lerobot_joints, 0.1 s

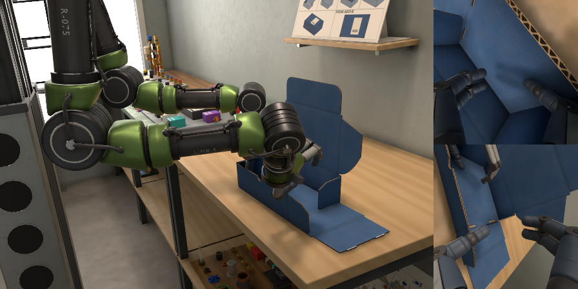R joints 15 -15 106 31 -89 -35, 470 -162 926, 71 54 -44, 59 -12 80, 48, tips 0 -33 130, 12 32 131, -12 32 130. L joints -25 4 83 -3 -96 -17, 487 15 832, 40 -33 -86, -63 58 -52, 59, tips 0 37 139, 12 -39 140, -12 -38 140. Torso joints 742. Base. Camera 42 -903 1301, 28 90 -33, 94 -32 -9
{"right_j1.pos": 14.6, "right_j2.pos": -15.1, "right_j3.pos": 106.2, "right_j4.pos": 31.5, "right_j5.pos": -88.8, "right_j6.pos": -34.7, "right_grip.pos": 38, "right_thumb_x.pos": 0.0, "right_thumb_y.pos": -33.1, "right_thumb_z.pos": 129.5, "right_index_x.pos": 11.5, "right_index_y.pos": 31.7, "right_index_z.pos": 130.5, "right_middle_x.pos": -11.5, "right_middle_y.pos": 31.8, "right_middle_z.pos": 130.4, "left_j1.pos": -25.3, "left_j2.pos": 3.9, "left_j3.pos": 83.4, "left_j4.pos": -3.4, "left_j5.pos": -95.5, "left_j6.pos": -16.6, "left_grip.pos": 46, "left_thumb_x.pos": 0.0, "left_thumb_y.pos": 37.2, "left_thumb_z.pos": 138.8, "left_index_x.pos": 11.5, "left_index_y.pos": -38.6, "left_index_z.pos": 140.1, "left_middle_x.pos": -11.5, "left_middle_y.pos": -38.4, "left_middle_z.pos": 140.1, "t1.pos": 742.2, "forward.pos": 0.0, "left.pos": 0.0, "turn_left.pos": 0.0}

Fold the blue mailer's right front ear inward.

{"right_j1.pos": 18.7, "right_j2.pos": -12.3, "right_j3.pos": 104.7, "right_j4.pos": 24.4, "right_j5.pos": -94.0, "right_j6.pos": -64.3, "right_grip.pos": 38, "right_thumb_x.pos": 0.0, "right_thumb_y.pos": -33.6, "right_thumb_z.pos": 129.3, "right_index_x.pos": 11.5, "right_index_y.pos": 31.8, "right_index_z.pos": 130.4, "right_middle_x.pos": -11.5, "right_middle_y.pos": 31.9, "right_middle_z.pos": 130.3, "left_j1.pos": -25.2, "left_j2.pos": 3.6, "left_j3.pos": 82.0, "left_j4.pos": -3.0, "left_j5.pos": -92.8, "left_j6.pos": -16.2, "left_grip.pos": 61, "left_thumb_x.pos": 0.0, "left_thumb_y.pos": 55.2, "left_thumb_z.pos": 140.8, "left_index_x.pos": 11.5, "left_index_y.pos": -38.9, "left_index_z.pos": 140.2, "left_middle_x.pos": -11.5, "left_middle_y.pos": -38.5, "left_middle_z.pos": 140.1, "t1.pos": 741.3, "forward.pos": 0.0, "left.pos": 0.1, "turn_left.pos": 0.0}
